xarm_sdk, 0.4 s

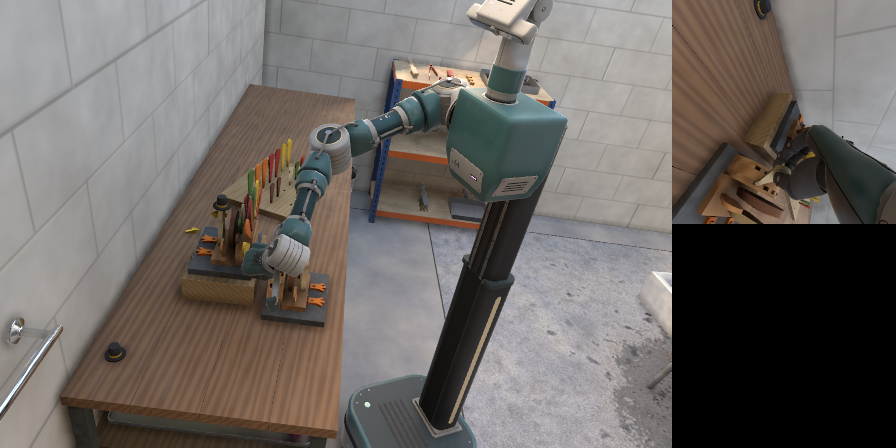R 554 -50 150, -49 -48 -73, 79 -59 -15, 1, tips 15 38 125, 24 54 125, 5 54 125, -10 43 56, -22 42 50. Base. Camera 859 897 960, -37 -75 -54, -92 36 13
arm.set_servo_cartesian([553.6, -50.3, 150.2, -168.7, 42.1, 60.9])
arm.set_gripper_position(6)
arm.move_thumb(14.8, 38.0, 124.6)
arm.move_index(23.7, 53.6, 125.5)
arm.move_middle(5.0, 53.8, 125.3)
arm.move_ring(-9.8, 42.8, 56.1)
arm.move_little(-21.9, 41.9, 50.5)
base.move(0.0, 0.0, 0.0)

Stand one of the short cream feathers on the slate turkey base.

arm.set_servo_cartesian([540.1, -37.3, 146.8, -178.2, 48.8, 64.4])
arm.set_gripper_position(0)
arm.move_thumb(17.9, 56.3, 118.1)
arm.move_index(21.4, 43.3, 121.5)
arm.move_middle(5.2, 44.8, 120.7)
arm.move_ring(-10.0, 42.6, 56.0)
arm.move_little(-21.2, 41.0, 50.8)
